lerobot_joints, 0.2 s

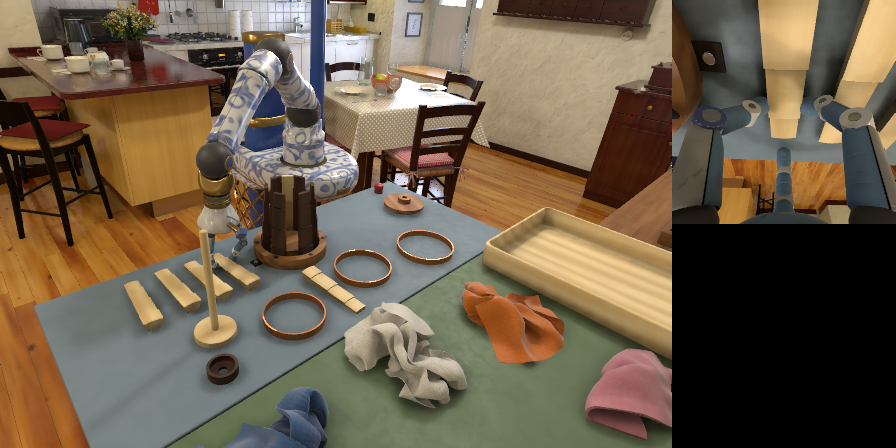R joints 52 49 -8 79 4 53 55, 351 -469 16, -5 -1 -100, -42 -91 3, 56, tips 0 -24 147, 21 13 147, -50 29 147. Torso joints 482. Base. Camera 1162 -840 598, -65 59 -49, 66 75 4
{"j1.pos": 52.0, "j2.pos": 49.1, "j3.pos": -7.9, "j4.pos": 78.8, "j5.pos": 3.9, "j6.pos": 53.4, "j7.pos": 55.3, "grip.pos": 39, "thumb_x.pos": 0.0, "thumb_y.pos": -24.3, "thumb_z.pos": 146.9, "index_x.pos": 21.2, "index_y.pos": 13.4, "index_z.pos": 146.8, "middle_x.pos": -50.4, "middle_y.pos": 28.8, "middle_z.pos": 146.7, "t1.pos": 482.0, "forward.pos": 0.0, "left.pos": 0.0, "turn_left.pos": 0.0}

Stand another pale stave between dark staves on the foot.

{"j1.pos": 52.3, "j2.pos": 48.8, "j3.pos": -7.7, "j4.pos": 78.8, "j5.pos": 4.1, "j6.pos": 53.7, "j7.pos": 54.9, "grip.pos": 29, "thumb_x.pos": 0.0, "thumb_y.pos": -19.7, "thumb_z.pos": 145.2, "index_x.pos": 15.7, "index_y.pos": 6.6, "index_z.pos": 144.0, "middle_x.pos": -50.3, "middle_y.pos": 29.4, "middle_z.pos": 146.4, "t1.pos": 482.1, "forward.pos": 0.0, "left.pos": 0.1, "turn_left.pos": 0.0}
